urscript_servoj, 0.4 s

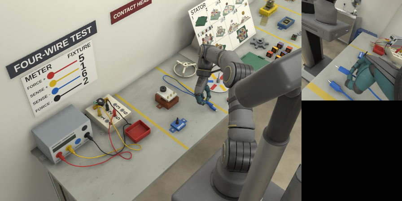R joints 52 57 20 65 -3 96 -115, 366 -246 43, -42 -8 -90, 1 100 -9, 0, tips 15 30 90, 16 46 92, 6 37 57. Torso joints 503. Base. Camera -186 640 1130, 49 -49 -72, -71 -70 -1
servoj([0.9072, 0.9946, 0.3524, 1.1346, -0.0445, 1.6836, -2.0028])
rq_move(255)
set_thumb([0.015, 0.030, 0.090])
set_index([0.016, 0.046, 0.092])
set_middle([0.006, 0.037, 0.057])
set_torso([0.503])
set_base([0.000, 0.000, 0.0000])

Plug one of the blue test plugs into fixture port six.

servoj([0.9075, 0.9687, 0.3575, 1.1300, -0.0380, 1.7150, -1.9958])
set_thumb([0.015, 0.032, 0.089])
set_index([0.016, 0.043, 0.091])
